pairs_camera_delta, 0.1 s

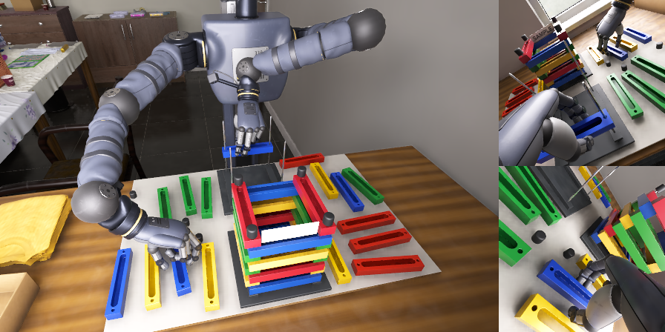R -159 208 612, 8 89 44, 94 -22 27, 36, tips 15 21 124, 24 72 125, 6 72 126, -10 41 66, -22 39 60. L -29 -52 814, -18 81 55, -21 -58 79, 22, tips 15 -29 124, 24 -66 125, 6 -66 125, -10 -42 56, -22 -42 51. Base. Camera 564, 0 -79 -61

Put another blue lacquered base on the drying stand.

R: position x=+0 y=+0 z=+0 grip=+1 thumb thumb_x=+0 thumb_y=+0 thumb_z=+0 index index_x=+0 index_y=+0 index_z=+0 middle middle_x=+0 middle_y=-1 middle_z=-1 ring ring_x=+0 ring_y=+0 ring_z=+0 little little_x=+0 little_y=+0 little_z=+0 | L: position x=+0 y=+32 z=+25 rotation rx=-0.1 ry=-0.1 rz=-0.1 grip=-15 thumb thumb_x=+2 thumb_y=-22 thumb_z=-8 index index_x=-2 index_y=+12 index_z=-4 middle middle_x=+0 middle_y=+11 middle_z=-5 ring ring_x=+0 ring_y=+0 ring_z=+0 little little_x=+0 little_y=+0 little_z=+0 | base forward=+0 left=+0 turn_left=+0.0
